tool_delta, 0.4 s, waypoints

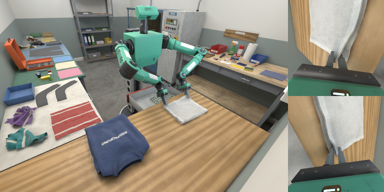R 207 700 884, 34 77 -54, 40 -64 -65, 14. L 433 702 1000, 34 77 -54, -41 64 65, 14. Base. Camera 1555, 2 58 82, 100 -3 0

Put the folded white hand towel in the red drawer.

R500501492500500500513 L500499493500500500513 B500500500
